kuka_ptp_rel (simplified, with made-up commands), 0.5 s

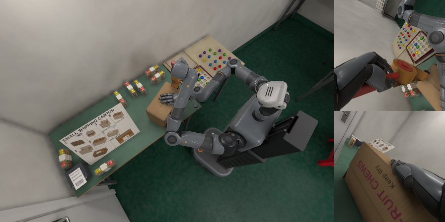R joints 66 41 -79 116 8 -47 76, 531 143 922, 34 33 -88, 65 59 47, 26, tips 52 105 74, 33 143 96, 6 153 102, -22 144 97. L joints 74 49 -24 108 85 -87 -28, 570 52 1192, 52 1 -86, -4 100 -1, 16, tips 19 -29 124, 25 -63 124, 6 -59 122, -13 -53 116. Torso joints 564. Base. Camera 208 538 1968, 27 -29 -92, -76 -65 -2

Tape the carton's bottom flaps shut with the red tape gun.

R: PTP_REL {A1 0.00, A2 0.01, A3 0.00, A4 -0.06, A5 0.04, A6 0.08, A7 -0.01}
R: GRIP(23.3)
R: SET_ring({ring_x -0.9, ring_y 2.0, ring_z -3.3})
L: PTP_REL {A1 -2.08, A2 1.63, A3 1.61, A4 1.37, A5 0.97, A6 -0.17, A7 -0.90}
L: GRIP(1.1)
